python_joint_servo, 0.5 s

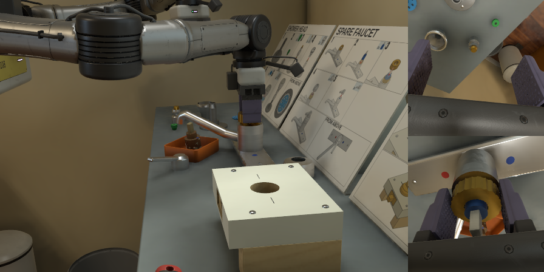R joints 82 30 -83 73 -97 91 46, 639 -193 91, 0 0 -100, -6 -100 0, 50. L joints 94 26 -81 94 -85 97 6, 537 73 227, 3 -6 -100, -89 -45 0, 94. Torso joints 376. Camera 465 -1090 294, 8 96 -26, 99 -9 -4
right.servo_j([1.435, 0.517, -1.448, 1.272, -1.699, 1.585, 0.807])
right.gripper.move(0.050)
left.servo_j([1.648, 0.455, -1.411, 1.647, -1.492, 1.689, 0.101])
left.gripper.move(0.094)
torso.move(0.376)

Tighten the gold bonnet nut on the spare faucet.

right.servo_j([1.433, 0.517, -1.442, 1.278, -1.706, 1.592, 1.905])
right.gripper.move(0.041)
left.servo_j([1.650, 0.454, -1.410, 1.647, -1.489, 1.691, 0.101])
torso.move(0.375)
